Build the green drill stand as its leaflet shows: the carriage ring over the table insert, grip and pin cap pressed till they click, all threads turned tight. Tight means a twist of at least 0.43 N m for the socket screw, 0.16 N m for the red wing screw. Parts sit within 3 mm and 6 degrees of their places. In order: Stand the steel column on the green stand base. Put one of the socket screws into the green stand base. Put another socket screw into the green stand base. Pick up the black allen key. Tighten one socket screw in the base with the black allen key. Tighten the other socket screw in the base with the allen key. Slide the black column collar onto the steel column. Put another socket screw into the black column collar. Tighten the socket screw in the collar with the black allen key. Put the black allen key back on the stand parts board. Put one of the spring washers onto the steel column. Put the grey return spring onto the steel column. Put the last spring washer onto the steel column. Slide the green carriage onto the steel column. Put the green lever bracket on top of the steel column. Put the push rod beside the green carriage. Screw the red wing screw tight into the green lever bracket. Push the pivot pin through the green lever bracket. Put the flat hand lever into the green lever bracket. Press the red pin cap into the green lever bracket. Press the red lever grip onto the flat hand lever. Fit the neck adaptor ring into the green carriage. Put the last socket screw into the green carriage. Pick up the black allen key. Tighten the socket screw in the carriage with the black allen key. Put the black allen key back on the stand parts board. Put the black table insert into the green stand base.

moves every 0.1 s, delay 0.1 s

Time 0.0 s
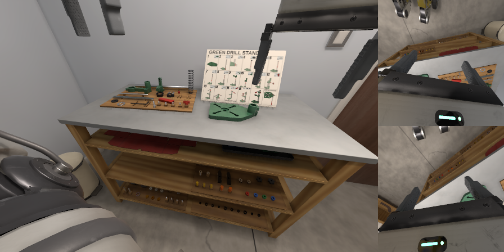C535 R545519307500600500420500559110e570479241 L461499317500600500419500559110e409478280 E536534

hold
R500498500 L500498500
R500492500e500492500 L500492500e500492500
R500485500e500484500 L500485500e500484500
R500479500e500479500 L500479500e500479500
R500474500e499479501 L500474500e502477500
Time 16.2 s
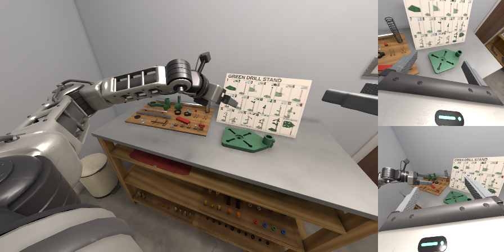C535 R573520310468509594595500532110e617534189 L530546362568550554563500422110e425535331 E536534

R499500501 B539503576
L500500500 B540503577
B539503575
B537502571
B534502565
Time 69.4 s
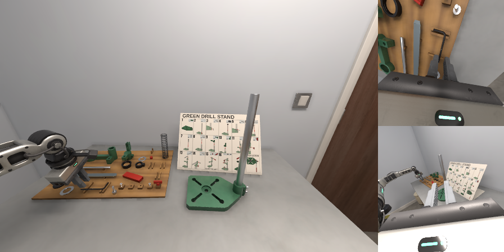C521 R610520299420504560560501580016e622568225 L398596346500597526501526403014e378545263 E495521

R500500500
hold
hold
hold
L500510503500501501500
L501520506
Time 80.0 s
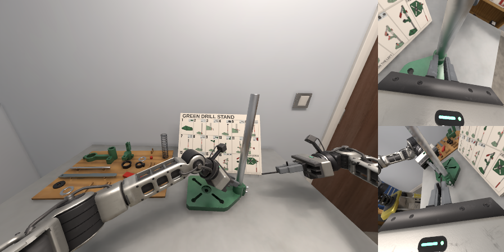C521 R580579344404527504512528595004e617554272 L544594345575562523529500404015e441568295 E495521

R498502499550486497500
R496502499540489498500
R491502500519495499500
R489503500505499500500
R490503501
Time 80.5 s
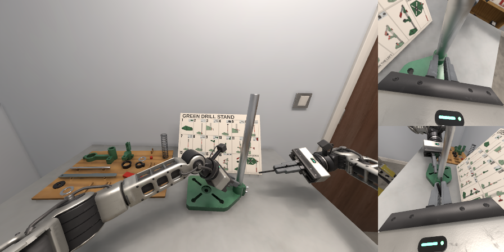C521 R577579345404526505494460591004e617556271 L544594345575562523529500404015e441568295 E495521

R492502500
R495501500
hold
hold
hold
hold
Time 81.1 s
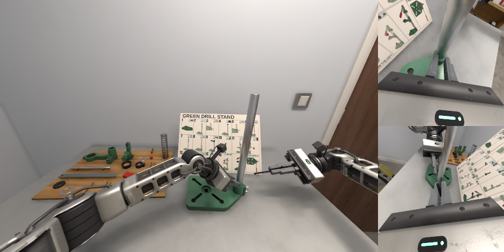C521 R574580345404526505494459591004e617557271 L544594345575562523529500404015e441568295 E495521

L506509503500500500540
L511517505
L513518505
L510514504
L508512503
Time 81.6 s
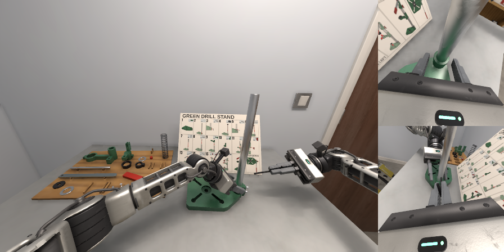C521 R574580345404526505494459591004e617557271 L548600347575562523529500404055e446570294 E495521

L506511502
L504506501
hold
L500500500
hold
L500500500500500500460
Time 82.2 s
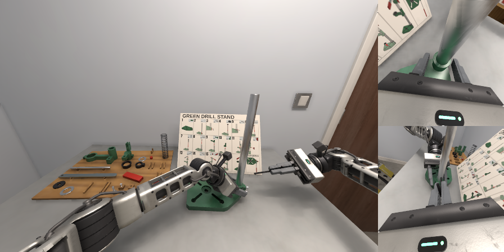C521 R574580345404526505494459591004e617557271 L550603347575562523529500404055e450571293 E495521

L500500500500500500460
L500500500500500500460
hold
L500499500
L498493500500500496500
L497486501500500492500
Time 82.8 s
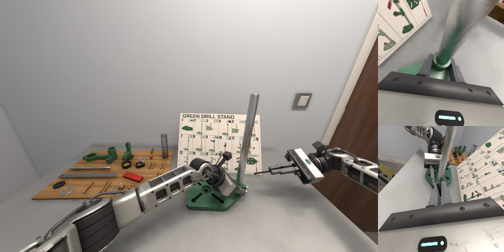C521 R574581345404526505494459591004e617557271 L550603347576561523529500404038e449571293 E495521

L496479501499500489500
L495476501499500489500
L495477501499500489500
L493476501499500489500
L493477500499500490500
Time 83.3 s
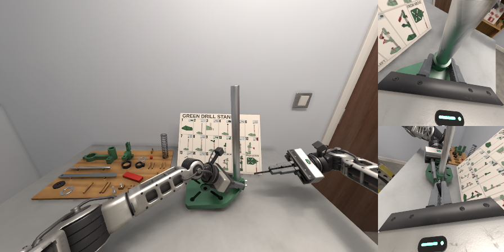C521 R574580345404526505494459591004e617557271 L548595348585548523529495404038e444574292 E495521

L493479500499500491500
L496487500500500494500
L498493500
hold
hold
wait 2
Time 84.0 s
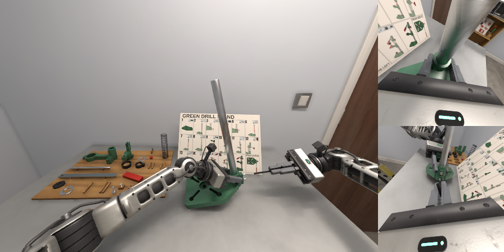C521 R574580345404526505494459591004e617557271 L546589348589539522528491404038e440577291 E495521

R490501500500500499500
R482502501
R482502501500500499500
R489502500
R494501500
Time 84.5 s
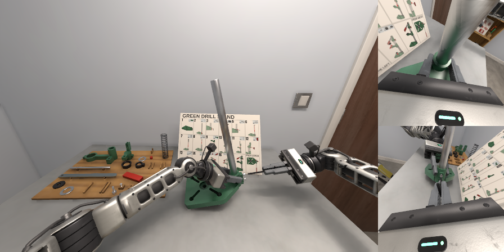C521 R567581345404527505494459591004e617557270 L546589348589539523528491404038e440577290 E495521

hold
R499500499
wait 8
R500499499
hold
hold
hold
